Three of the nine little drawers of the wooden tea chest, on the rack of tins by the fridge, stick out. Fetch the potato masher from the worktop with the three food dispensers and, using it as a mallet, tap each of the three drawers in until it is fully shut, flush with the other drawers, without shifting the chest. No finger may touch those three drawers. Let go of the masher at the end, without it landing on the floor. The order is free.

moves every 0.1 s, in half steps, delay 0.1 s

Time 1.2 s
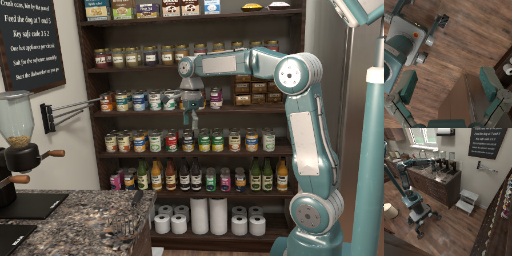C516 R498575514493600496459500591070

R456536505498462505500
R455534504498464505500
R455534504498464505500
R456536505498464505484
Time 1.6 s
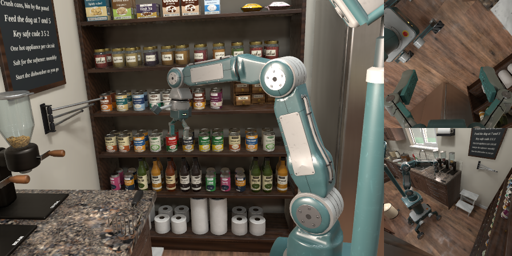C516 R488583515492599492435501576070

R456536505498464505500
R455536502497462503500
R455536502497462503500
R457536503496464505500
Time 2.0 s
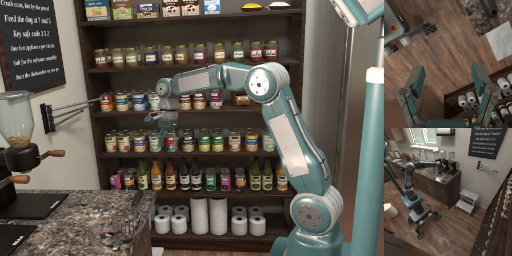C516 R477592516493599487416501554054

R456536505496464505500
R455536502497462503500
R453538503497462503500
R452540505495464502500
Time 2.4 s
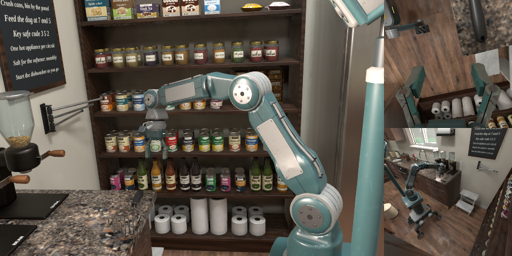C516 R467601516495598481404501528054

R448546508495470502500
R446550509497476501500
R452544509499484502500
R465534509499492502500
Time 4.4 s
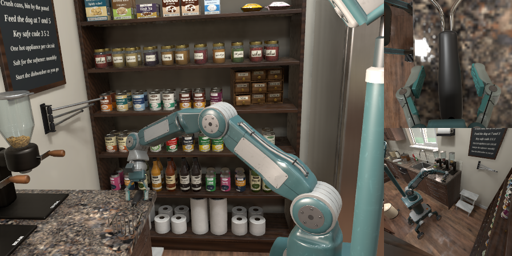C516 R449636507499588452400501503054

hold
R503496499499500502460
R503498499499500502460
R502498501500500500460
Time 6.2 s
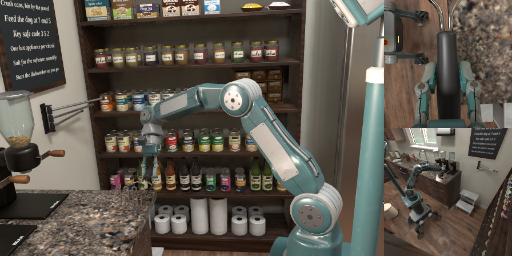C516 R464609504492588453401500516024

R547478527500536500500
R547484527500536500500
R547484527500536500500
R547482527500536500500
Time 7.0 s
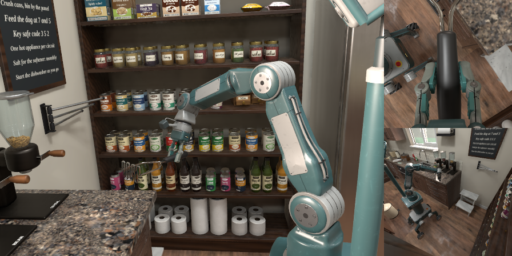C516 R485601516468588464425500566024

R548478526500536500500
R548478524500536500500
R548480526500536500500
R548480526500536500500
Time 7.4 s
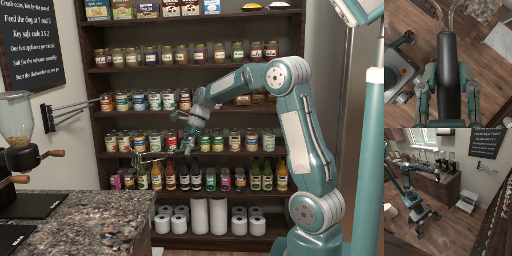C516 R495597522459588475447500585024

R548478526500536500500
R548478526500536500500
R547480523500536500500
R547478523500536500500
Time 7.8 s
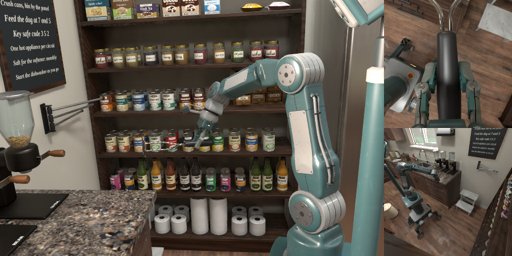C516 R505594528454588487472500596024

R548478524500536500500
R548478526500536500500
R548480524500536500500
R548480524500536500500
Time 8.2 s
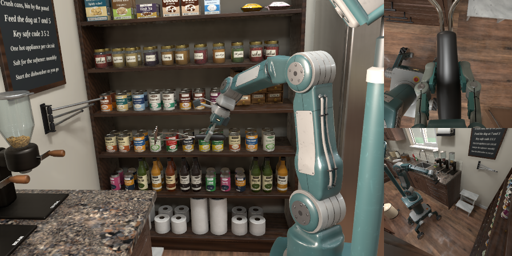C516 R515590534452588500500500600024

R548478524500536500500
R547478523502536501500
R547480521502536501500
R549480522500536500500
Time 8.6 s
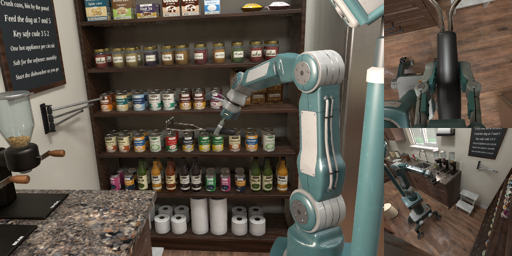C516 R526586539454588514528500596024

R549478522500536500500
R549478522500536500500
R549480522500536500500
R547480521502536501500
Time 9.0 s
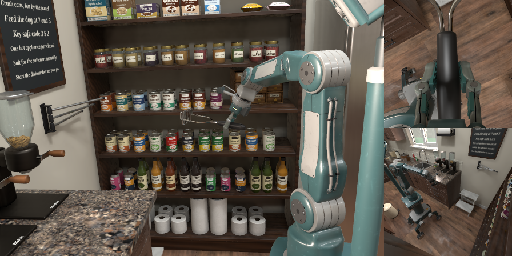C516 R536582544460588526554500584024

R547478521502536501500
R549480522500536500500
R549480522500536500500
R547478521500536500500
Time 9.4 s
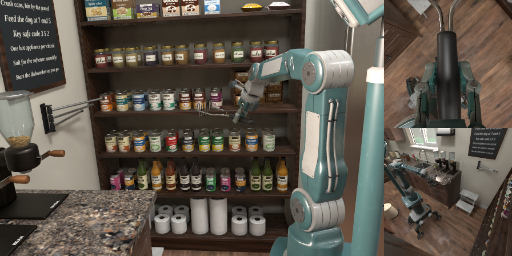C516 R547578549468588536575500566024

R548478519500536500500
R550480520500536500500
R550480520503536499500
R548480519501536498500
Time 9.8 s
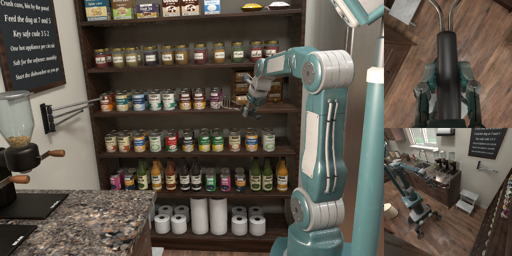C516 R558574554480588543591500542024

R548480519500536500500
R545482518502532501500
R539484515500528500500
R528486510500522500500
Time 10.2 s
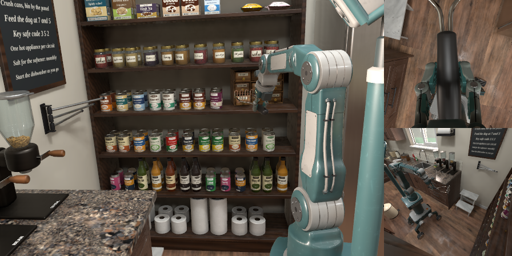C516 R568570558492588548599500516024

R519490506500514500500
R509492504503506499500
R504496502503502499500
hold
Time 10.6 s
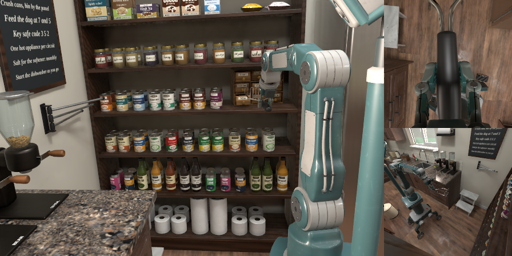C516 R573568560498588548600500505024

hold
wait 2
R501494498
hold
hold
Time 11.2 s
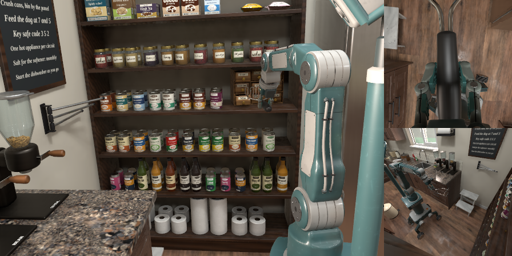C516 R573568560498587549600500504024

hold
B500498500
B501491500
B502482500
B504472500
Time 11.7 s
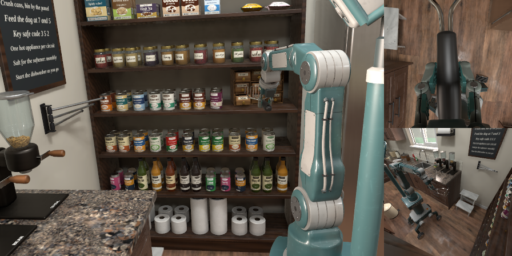C516 R573568561498587549600499504024

B505463500
B506455500
B507449500
B507444500
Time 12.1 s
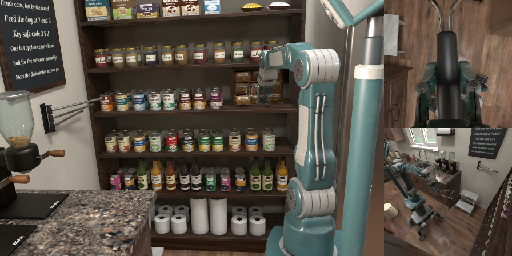C516 R575568580498587549600500504024

B508440500
B508437500
B509434500
B509433500
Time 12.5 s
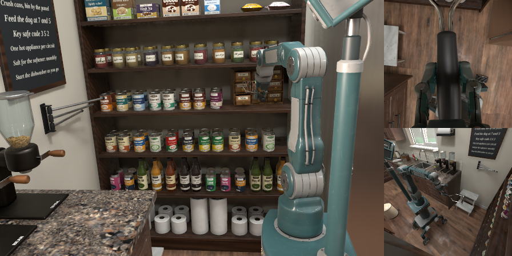C516 R577568607498587549600500504024

B509434500
B508436499
B508439499
B507443500
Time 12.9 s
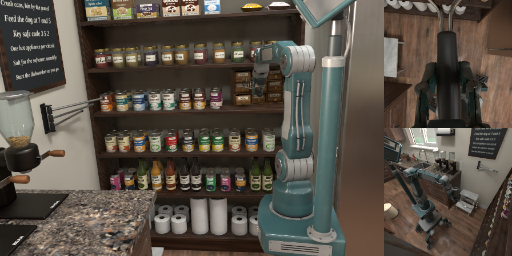C516 R580568637498587549600500504024

B507449500
B506456500
R499494493 B505463500
B504472500
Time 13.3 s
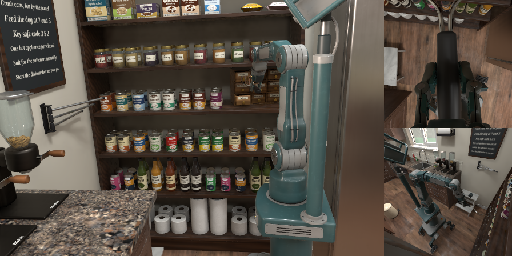C516 R582568659498587548600500504024

B502481500
B501490500
hold
hold
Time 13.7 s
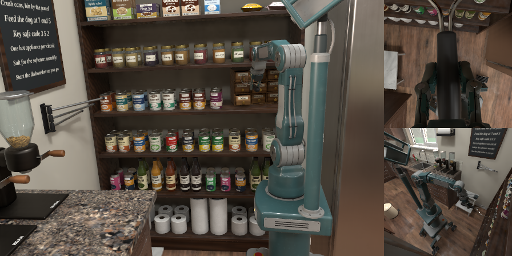C516 R582568666498587549600500504024

hold
hold
hold
hold
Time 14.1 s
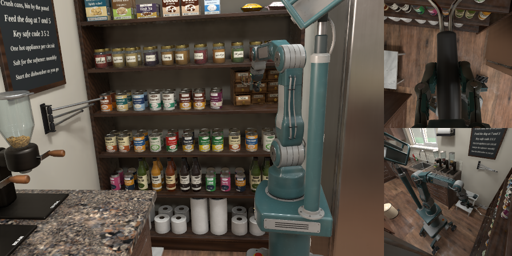C516 R582568665498587549600500504024

hold
hold
hold
R499498522
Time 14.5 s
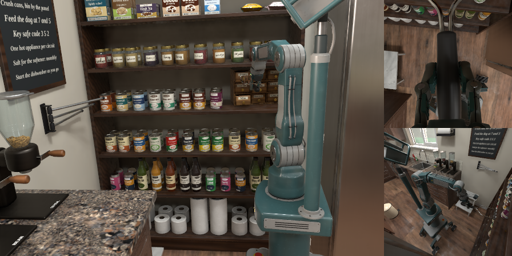C516 R582568666498587549600500504024

R499502546
R499506570
R498504587
R497502595
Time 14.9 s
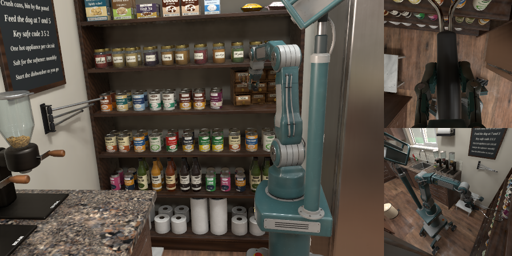C516 R582569677498588548600500504024

R499498596502500501500
R497496599
R497496595
hold
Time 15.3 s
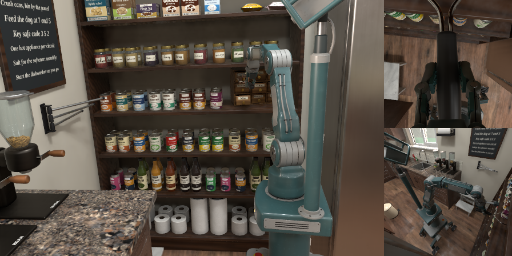C516 R581570699498588548600500504024

R501496498
R502494481
hold
R500496496
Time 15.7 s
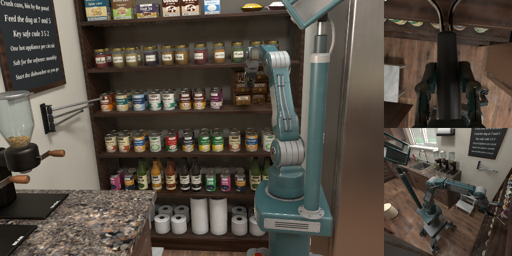C516 R581570701498587549600500504024

hold
hold
R499496502
R499496506500500500500
R501496507
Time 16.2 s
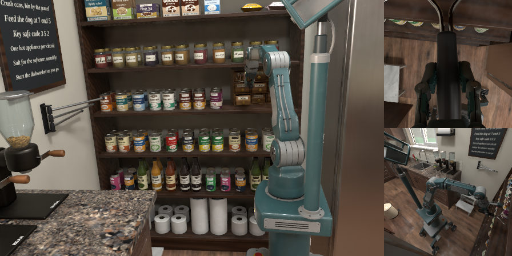C516 R581570702498587548600500504024

R501496507
R500496509
R500496509
R500496509
